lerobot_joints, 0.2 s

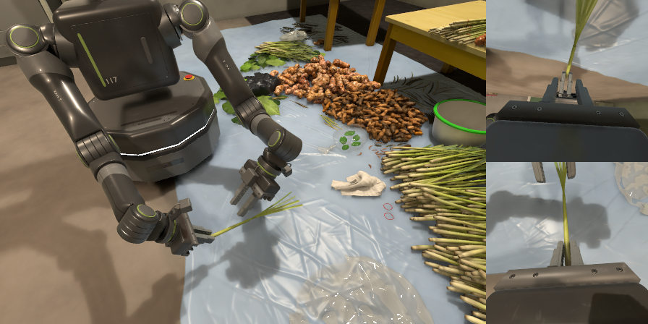R joints 49 -10 42 36 -82 99, 608 83 105, -7 62 -78, 99 11 0, 12. L joints 31 20 77 64 -94 -69, 590 186 166, 11 -70 -71, 99 15 0, 34. Torso joints 12. Camera 989 112 708, -71 18 -68, 33 94 -9
{"right_j1.pos": 49.1, "right_j2.pos": -10.5, "right_j3.pos": 42.1, "right_j4.pos": 35.7, "right_j5.pos": -81.5, "right_j6.pos": 98.9, "right_grip.pos": 11, "left_j1.pos": 30.9, "left_j2.pos": 20.2, "left_j3.pos": 77.5, "left_j4.pos": 64.1, "left_j5.pos": -94.5, "left_j6.pos": -68.8, "left_grip.pos": 31, "t1.pos": 12.0}

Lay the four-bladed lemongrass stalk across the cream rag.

{"right_j1.pos": 49.7, "right_j2.pos": -9.9, "right_j3.pos": 43.9, "right_j4.pos": 36.8, "right_j5.pos": -85.2, "right_j6.pos": 98.2, "right_grip.pos": 9, "left_j1.pos": 30.9, "left_j2.pos": 20.2, "left_j3.pos": 77.5, "left_j4.pos": 64.1, "left_j5.pos": -94.5, "left_j6.pos": -68.8, "left_grip.pos": 31, "t1.pos": 12.0}
